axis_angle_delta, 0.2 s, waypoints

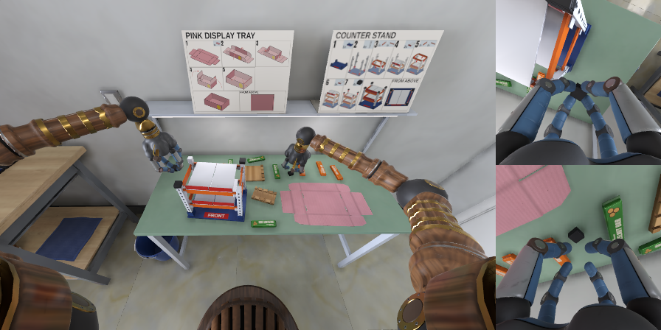R 795 -264 64, 30 -5 -95, 89 38 26, 43, tips 0 -31 179, 31 0 179, 0 32 179, -32 0 179. L 636 335 218, 1 -15 -99, -91 40 -7, 22, tips 0 21 178, 20 1 178, 0 -21 178, -22 0 177. Base. Head 0 46. Camera 118 1 765, 69 0 -72, 0 -100 0

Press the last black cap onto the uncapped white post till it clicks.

right position: -0.1 -0.2 -0.1; rotation: -0.06 0.42 -0.91 4.1; gripper: 4.2; thumb: 0.0 0.1 0.0; index: -0.1 0.1 0.0; middle: 0.0 0.0 0.0; ring: 0.0 0.1 0.0
left position: 1.1 -2.7 4.8; rotation: 0.04 0.03 1.00 9.8; gripper: 0.8; thumb: 0.0 -1.0 -0.5; index: -1.6 -0.1 -0.9; middle: -0.1 1.6 -0.9; ring: 1.6 0.2 -0.9
base: 0.0 0.0 0.0
